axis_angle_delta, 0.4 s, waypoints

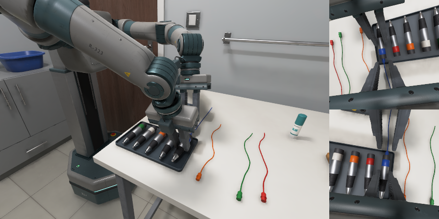R 702 -355 36, 14 36 -92, 99 -13 10, 23. L 704 -272 68, 15 -28 -95, -97 13 -19, 27. Camera 796 -748 377, -32 82 -47, 93 37 1

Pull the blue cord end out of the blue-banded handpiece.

right position: -0.1 0.0 0.5; rotation: 0.74 0.40 0.54 0.1; gripper: 0.0
left position: 0.7 -0.7 -3.4; rotation: -0.57 0.37 0.73 0.7
